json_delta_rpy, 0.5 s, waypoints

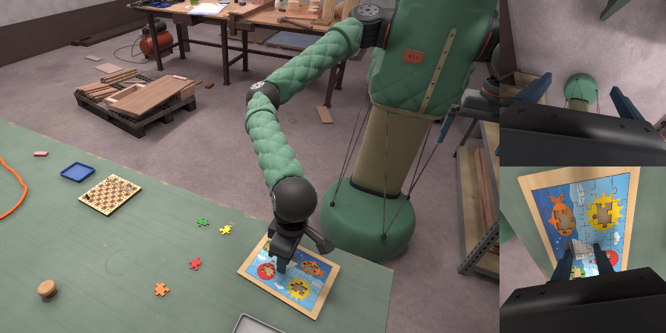R 986 -189 19, 0 0 -100, 100 -3 0, 39. L 630 123 235, 0 0 -100, 0 -100 0, 110. Camera 1383 -84 637, -69 -35 -63, -45 89 0

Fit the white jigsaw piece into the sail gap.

{"right": {"position": {"x": 0.4, "y": -0.3, "z": -0.3}, "rotation": {"roll": 0.0, "pitch": -0.2, "yaw": -0.6}, "grip": 0.30}, "left": {"position": {"x": 0.2, "y": -0.1, "z": -0.1}, "rotation": {"roll": 0.1, "pitch": 0.0, "yaw": -0.1}}}
